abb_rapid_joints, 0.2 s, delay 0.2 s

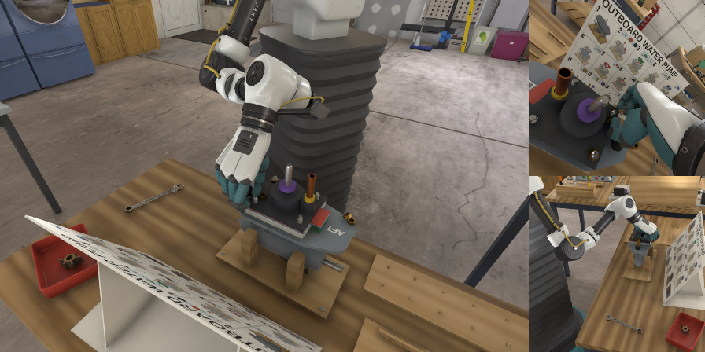R joints 0 33 107 1 -87 61, 412 -463 190, 0 0 -100, 57 -82 0, 9, tips 18 30 106, 18 64 108, 7 44 74, -10 40 66, -22 39 60. Torso joints 450. Base. Camera 781 -631 562, -70 38 -61, 47 88 1
MoveAbsJ [0.2,33.1,106.5,1.2,-86.6,60.9], vmax, fine, tool0;
g_MoveTo 8.7;
Set_thumb [18.0,30.0,106.0];
Set_index [17.6,63.6,107.7];
Set_middle [6.7,43.9,73.7];
Set_ring [-9.7,40.3,65.9];
Set_little [-21.6,39.4,59.8];
Set_torso [449.6];
Set_base [0.0,0.0,0.0];

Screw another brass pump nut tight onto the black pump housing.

MoveAbsJ [-3.7,40.1,111.1,10.6,-81.3,55.3], vmax, fine, tool0;
g_MoveTo 9.8;
Set_thumb [18.2,29.8,106.9];
Set_index [17.6,64.6,107.7];
Set_middle [6.7,44.0,73.4];
Set_ring [-9.7,40.3,66.0];
Set_little [-21.4,39.4,59.9];
Set_base [0.1,0.0,0.0];
